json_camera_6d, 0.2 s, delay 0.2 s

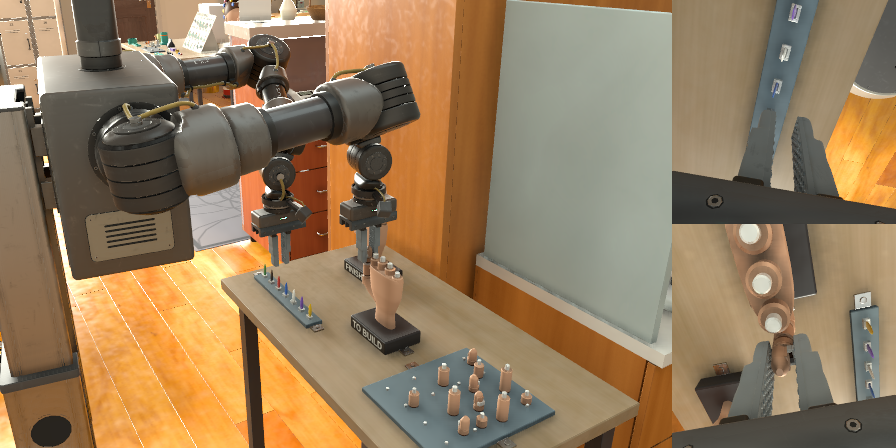R 66 63 1370, 1 92 39, -85 21 -48, 17. L -125 78 1474, 0 92 38, -85 21 -49, 15. Base. Camera 749, -1 -92 -39
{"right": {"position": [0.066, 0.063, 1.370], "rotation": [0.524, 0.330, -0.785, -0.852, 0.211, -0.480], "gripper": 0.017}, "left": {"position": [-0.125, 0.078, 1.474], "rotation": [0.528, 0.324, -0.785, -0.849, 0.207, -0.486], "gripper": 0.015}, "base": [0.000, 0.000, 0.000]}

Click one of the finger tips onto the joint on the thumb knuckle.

{"right": {"position": [0.067, 0.076, 1.375], "rotation": [0.524, 0.329, -0.786, -0.852, 0.211, -0.480], "gripper": 0.000}, "left": {"position": [-0.125, 0.079, 1.474], "rotation": [0.528, 0.325, -0.785, -0.849, 0.206, -0.486], "gripper": 0.015}, "base": [0.000, 0.000, 0.000]}
